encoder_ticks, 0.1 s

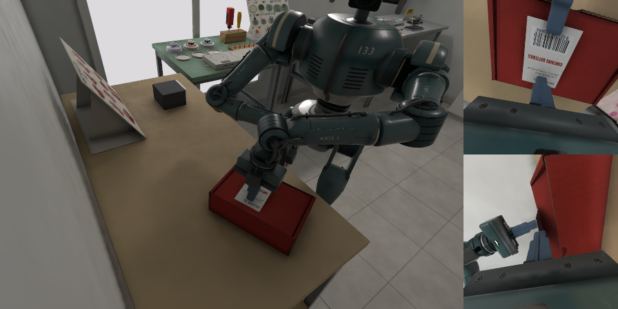R joints 49 23 -94 119 -31 -94 0, 455 -24 104, 98 5 -21, -21 1 -98, 0. L joints 91 5 -99 61 96 -78 59, 550 -17 106, 3 -8 -100, -5 100 -8, 0. Torso joints 392. Base. Camera 958 153 620, -65 -39 -66, -57 82 8
2605,2315,984,3400,1699,983,2053,0,3081,2101,926,2741,3140,1157,2719,0,392,0,0,2048

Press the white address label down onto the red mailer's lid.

2602,2314,982,3399,1698,983,2054,0,3066,2099,922,2735,3130,1169,2716,1,393,0,0,2048
